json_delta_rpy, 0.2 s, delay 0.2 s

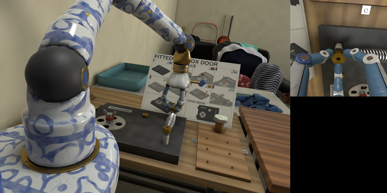R 512 -195 88, 1 0 -100, -90 44 -1, 25, tips 0 -21 146, 16 10 146, -19 10 147. Camera -272 -256 414, 91 22 -35, 27 -96 9

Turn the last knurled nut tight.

{"arm": {"position": {"x": -0.1, "y": 0.0, "z": -0.4}, "rotation": {"roll": -0.5, "pitch": 0.2, "yaw": 20.0}, "grip": 0.25, "thumb": {"thumb_x": 0.0, "thumb_y": -4.3, "thumb_z": -0.3}, "index": {"index_x": 5.4, "index_y": 2.6, "index_z": 0.6}, "middle": {"middle_x": -1.3, "middle_y": 0.8, "middle_z": 0.3}}}
